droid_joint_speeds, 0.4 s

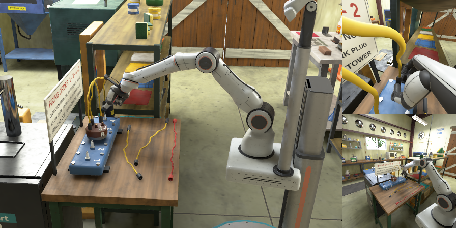R joints 5 41 76 -59 36 107, 891 -141 137, 51 16 -84, 28 -96 -2, 3, tips 29 48 155, 26 81 156, 9 64 89, -15 61 79, -31 59 72. Torso joints 529. Base. Camera 121 1640 1007, 20 -88 -43, -97 -23 2

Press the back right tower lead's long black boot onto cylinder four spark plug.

[-0.01, 0.00, 0.00, -0.01, 0.00, 0.01, 1.00, -0.005, 0.002, 0.001, 0.000, 0.000, 0.000, 0.000, 0.000, 0.000, 0.000, 0.000, 0.000, 0.000, 0.000, 0.000, 0.000, 0.000, 0.000, 0.000]
